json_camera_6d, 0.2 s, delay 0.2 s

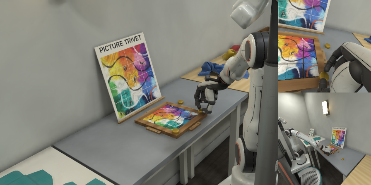R 301 89 1444, -16 93 33, -30 -37 88, 11, tips 24 44 155, 25 88 157, 9 64 89, -14 61 80, -31 59 73. Base. Camera 1528, -8 -91 -40
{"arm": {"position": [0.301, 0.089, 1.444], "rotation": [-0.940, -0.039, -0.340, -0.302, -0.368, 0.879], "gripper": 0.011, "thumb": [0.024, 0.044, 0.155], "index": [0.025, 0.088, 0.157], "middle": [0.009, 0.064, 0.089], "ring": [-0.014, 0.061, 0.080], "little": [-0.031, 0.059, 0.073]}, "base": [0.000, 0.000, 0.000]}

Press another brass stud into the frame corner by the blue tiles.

{"arm": {"position": [0.302, 0.095, 1.446], "rotation": [-0.940, -0.039, -0.339, -0.302, -0.367, 0.880], "gripper": 0.000, "thumb": [0.025, 0.056, 0.150], "index": [0.027, 0.076, 0.151], "middle": [0.009, 0.064, 0.090], "ring": [-0.014, 0.061, 0.080], "little": [-0.031, 0.059, 0.073]}, "base": [0.000, 0.000, 0.000]}
